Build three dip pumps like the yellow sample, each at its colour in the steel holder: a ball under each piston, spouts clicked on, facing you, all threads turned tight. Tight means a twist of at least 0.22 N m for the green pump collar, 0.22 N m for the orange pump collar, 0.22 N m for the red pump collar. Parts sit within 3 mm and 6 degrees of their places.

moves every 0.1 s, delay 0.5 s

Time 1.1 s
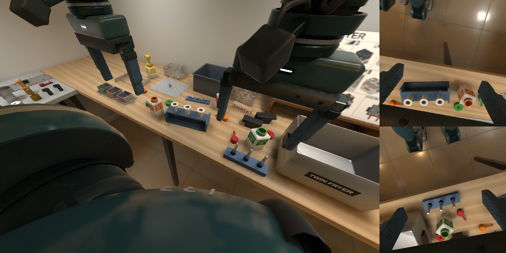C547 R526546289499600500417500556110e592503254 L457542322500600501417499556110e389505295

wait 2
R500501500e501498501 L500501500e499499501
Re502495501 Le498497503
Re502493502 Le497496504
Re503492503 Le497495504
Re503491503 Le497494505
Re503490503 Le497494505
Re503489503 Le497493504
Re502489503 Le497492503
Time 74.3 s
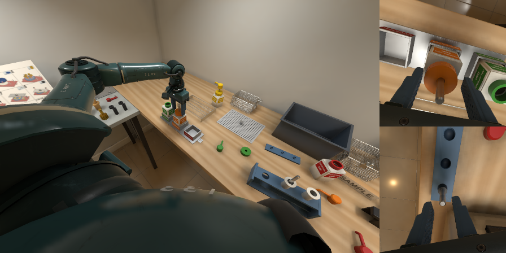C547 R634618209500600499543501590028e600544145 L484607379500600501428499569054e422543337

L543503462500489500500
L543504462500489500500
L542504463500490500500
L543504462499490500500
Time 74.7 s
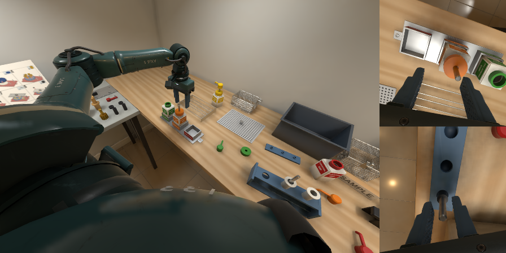C547 R634623209500600499543501590028e601544146 L494595371500600501422499563054e425538339

L543504461499489500500
L543504462500489500500e542498503
L543503462500489500500
L543502462500489500500
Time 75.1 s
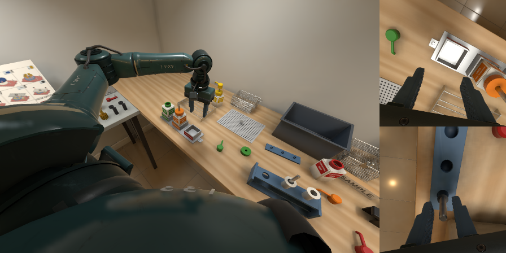C547 R634623209500600499543501590028e601544146 L512596354500600502413499550054e438539342

L543501462500489500500
L543501462500489499500
L543501462499489499500
L542500463499490500500
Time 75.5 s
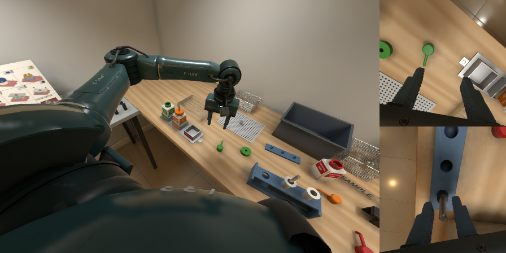C547 R634623209500600499543501590028e601544146 L531598337499600501406499535054e457539344

L543500462500490500500
L543500462500489499500
L543500462500489499500
L542500463500490500500
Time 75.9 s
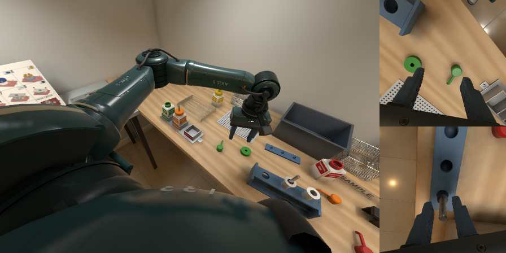C547 R634623209500600499543501590028e601544146 L550599320500600501402500518054e478540339

L540500464500490500500
L533500471500492499500
L523500480500495499500
L511500491500497499500
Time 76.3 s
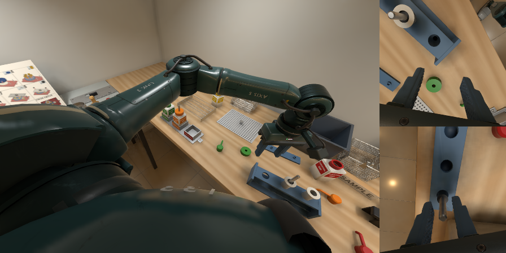C547 R634623209500600499543501590028e601544146 L569599303500600500400500502054e499541329

hold
hold
hold
hold
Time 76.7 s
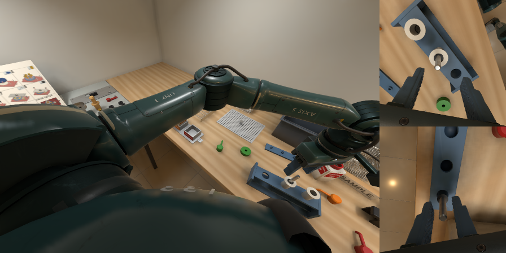C547 R634623209500600499543501590028e601544146 L583599290500600500400500490054e513541315

hold
R500500500499500500480
hold
hold
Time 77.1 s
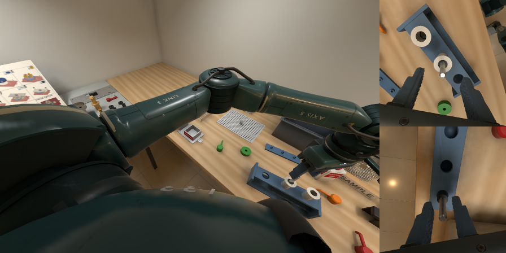C547 R634623209500600499543501590028e601544146 L584599289500600500401500489054e513541315

hold
hold
hold
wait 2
R500486500 L500511500
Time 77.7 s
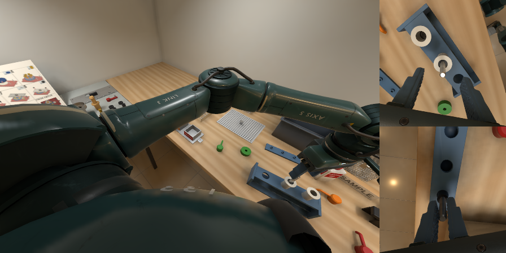C547 R634623209500600498543501590010e602544146 L584599289500600500401500489054e513541315

R499471501 L500522501
R496461504 L500526500
R492458510 L500525500501500500500
R484461519e505502504 L500523500
R476467528e513502513 L500518500
R472475534 L500510500
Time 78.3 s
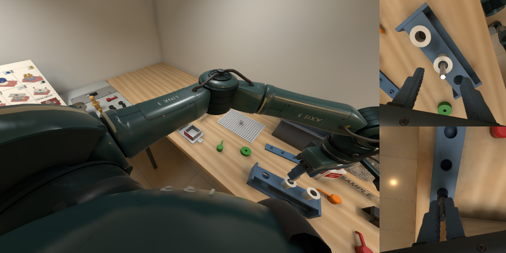C547 R633617209500600498543501590010e600544145 L584604289500600500401500489054e513544315

R471483535501500501500 L500503500
R476489528
R483493519 L500500500
R492497510500500500500
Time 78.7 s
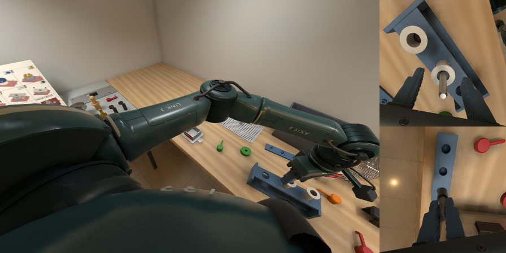C547 R627600218501600499543501590010e602544147 L584613289500600501401500489054e514549314

R498499503
hold
hold
R500500500 L500500500500500500478
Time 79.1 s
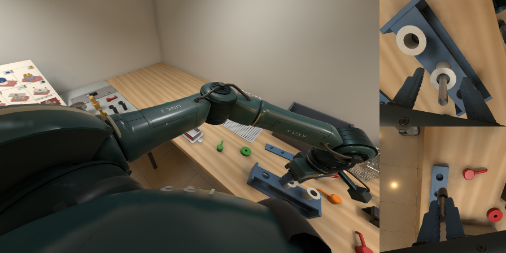C547 R617594230500600500543500590010e610542155 L584614289500600501401500489054e514549313

hold
hold
hold
hold
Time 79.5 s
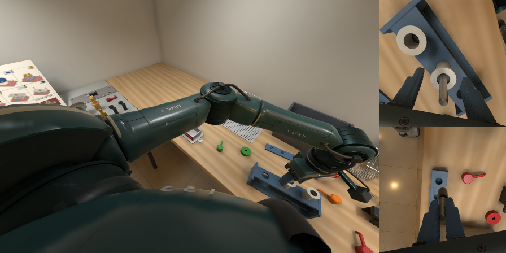C547 R616594231500600500543500590010e610542156 L584614289500600501401500489054e514549313

hold
L500483500
R499500503 L499466500
R494498515 L497458503
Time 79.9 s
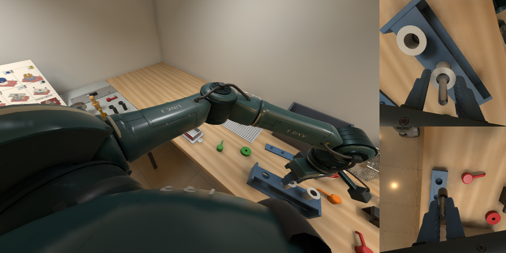C547 R616594231500600500543500590010e610542156 L584614289500600501401500489035e514549313

R488497529 L492460507
R484496543 L480471520
R481495551 L467482531
R479496554 L460486537
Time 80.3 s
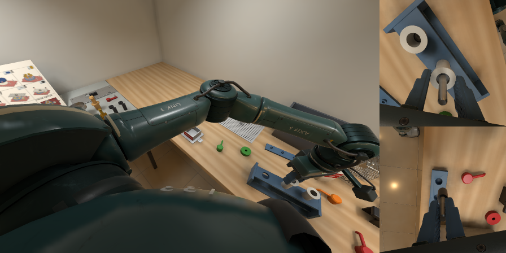C547 R616594232500600500543500590010e611541157 L584607289500600501401500489035e513545314

R479498553e514486562 L457486538
R479500552 L456487539
R481501550 L456487539
R484504540 L457486539
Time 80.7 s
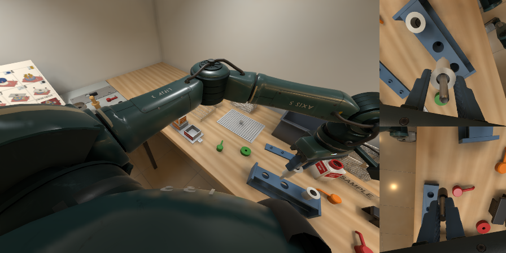C547 R609592249500600500543500590010e620537175 L575594297500600501401501489035e505538324

R489505528 L457486539
R495503514 L457486538
L457486539
L457487539500501500500e454493505
